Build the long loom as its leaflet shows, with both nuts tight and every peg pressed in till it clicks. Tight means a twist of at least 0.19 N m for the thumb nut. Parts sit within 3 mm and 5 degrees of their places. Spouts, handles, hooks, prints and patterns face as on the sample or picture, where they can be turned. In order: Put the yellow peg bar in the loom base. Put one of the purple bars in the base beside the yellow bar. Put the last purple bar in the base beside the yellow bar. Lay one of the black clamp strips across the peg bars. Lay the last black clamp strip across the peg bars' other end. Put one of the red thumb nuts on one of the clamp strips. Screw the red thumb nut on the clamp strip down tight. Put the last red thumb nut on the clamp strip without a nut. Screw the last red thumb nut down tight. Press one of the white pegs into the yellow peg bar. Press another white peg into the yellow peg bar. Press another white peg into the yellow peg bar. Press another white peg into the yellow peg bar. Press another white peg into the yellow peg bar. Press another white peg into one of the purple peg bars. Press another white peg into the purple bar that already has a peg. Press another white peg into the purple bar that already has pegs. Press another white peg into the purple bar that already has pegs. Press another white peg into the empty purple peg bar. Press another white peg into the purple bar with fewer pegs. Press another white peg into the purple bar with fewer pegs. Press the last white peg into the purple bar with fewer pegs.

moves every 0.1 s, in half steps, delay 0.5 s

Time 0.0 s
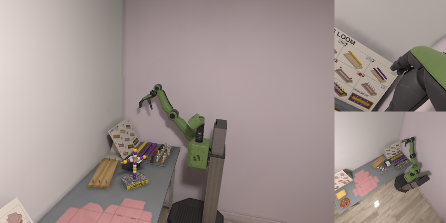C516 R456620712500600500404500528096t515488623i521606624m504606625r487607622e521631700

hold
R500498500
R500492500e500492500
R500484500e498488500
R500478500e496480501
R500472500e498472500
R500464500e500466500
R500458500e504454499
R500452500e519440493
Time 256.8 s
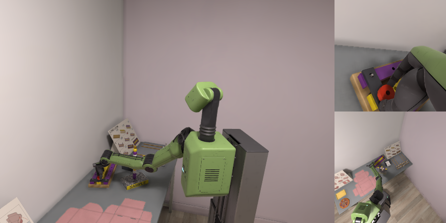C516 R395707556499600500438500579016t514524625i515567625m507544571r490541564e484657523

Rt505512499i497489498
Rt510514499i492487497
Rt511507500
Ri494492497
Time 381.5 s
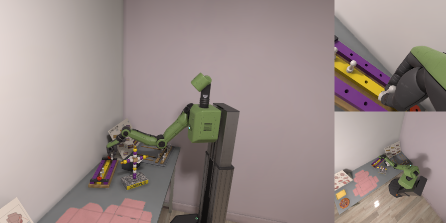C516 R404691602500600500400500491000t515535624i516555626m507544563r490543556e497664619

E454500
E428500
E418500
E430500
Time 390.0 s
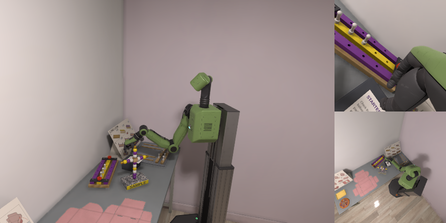C516 R436690620496600509400496498010t515529624i515565625m506543574r490541566e524679635

R594526558495508503500
R585526554496502498500
R578524549498498492500
R569522543499498487500
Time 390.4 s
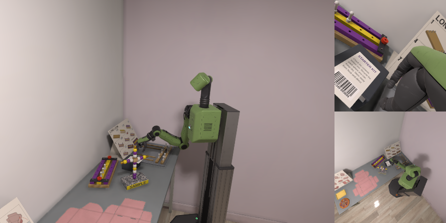C516 R459693634491599508402490516010t515529624i515565625m506543574r490541566e547679656

R559520537502500483500
R544520528501502486500
R528518516501502490500
R514512508
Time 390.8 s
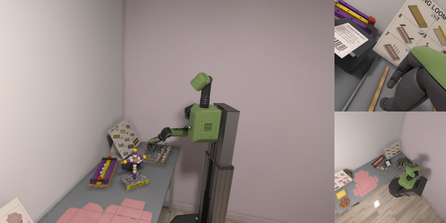C516 R479698648489599505404488523010t515529624i515565625m506543574r490541566e566657687

hold
R501500502
hold
hold
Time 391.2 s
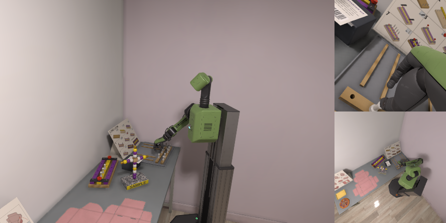C516 R492702655499600505403498522010t515529624i515565625m506543574r490541566e562632703

hold
hold
hold
R499500498
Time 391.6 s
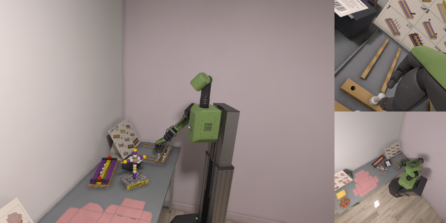C516 R494704657501600506403499523010t515529624i515565625m506543574r490541566e562631703

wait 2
R500510500500496500500
R500522500499490498500
R501532502499488498500
R500538500500486500500t500504500i500497500
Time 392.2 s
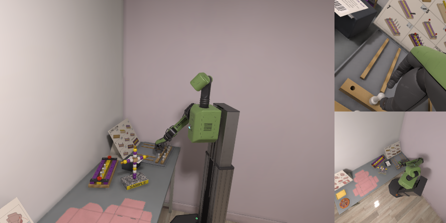C516 R494704657501600506403499523010t515529624i515565625m506543574r490541566e562631703

R500534500500488500500t500505500i500496500
R500524500500492500500t500505500
R499512498t500505500i501496500
R499504498t500504500i501496500
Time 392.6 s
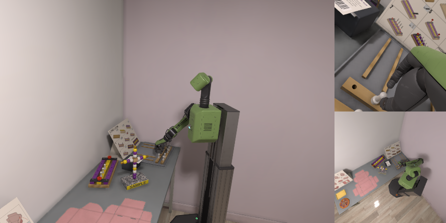C516 R494706657501600505402500519010t515529624i515565625m506543574r490541566e564633703

Rt500505500i501496500
Rt500505500i500496500
Rt500503499i500497499
Rt501507497i501493497m500500498r500500498
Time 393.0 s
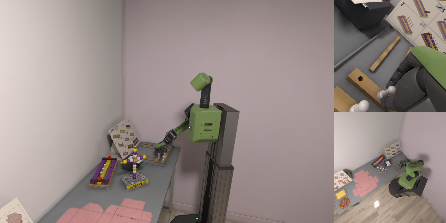C516 R494713657501600506401500511004t515533624i515561625m506543574r490541566e569639699

Rt501511495i502489495m500500497r500500497
Ri501490496
R500498500i501490497m500500497r500500497
R500486500m500500497r500500497
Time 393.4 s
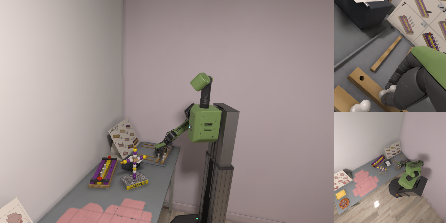C516 R494714657501600506401500511000t515537625i516558626m506543574r490541566e570640698

R500474500500502500500m500500497
R499462498500510500500t501510497m500500497r500500497
R498452497501520502500
R482450490500520507500m500500497r500501497
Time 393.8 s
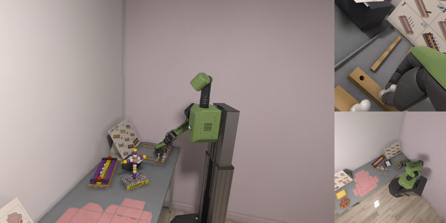C516 R494714657501600506401500511000t515538624i516557625m506544571r490541563e570640698

R463454480501514513500
R441460467503508517500m500500497r500501498
R422464458505504516500
R407466452504502511500
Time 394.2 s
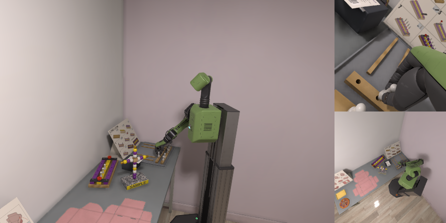C516 R493709657501600505401500514000t515538624i516557625m506544568r490541560e565633702

R396464450505500504500m500501498r500501499
R392464447507492496500
R392464447508484493500
R393470449507480491500
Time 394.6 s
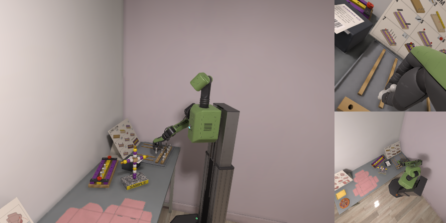C516 R486699653493600506404492525000t515538624i516557625m506544565r490542557e565644697

R393478449506478490500
R391488448504476491500
R390498446500478493500
R392508447499482494500
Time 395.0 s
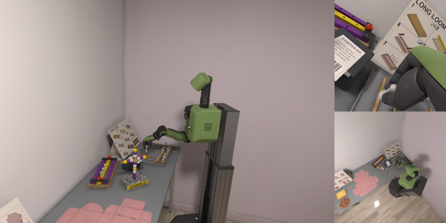C516 R464691642490599510404488524000t515538624i516557625m507545563r490543556e552674667

R393516449497484495500
R394522451495488496500
R394526451495490499500
R397528451493492500500
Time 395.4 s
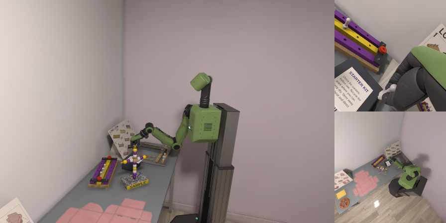C516 R441687630496599513400495507000t515538624i516557625m507545563r490543555e526678644

R402528455494494501500
R420530463497494502500
R443534473498496504500
R466538485498498504500
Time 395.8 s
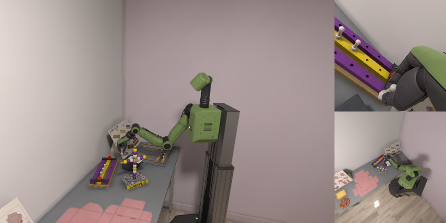C516 R417690618501599510400501495000t515538624i516557625m507545563r490543555e506671630

R485538497
R497528502
R499512503
hold
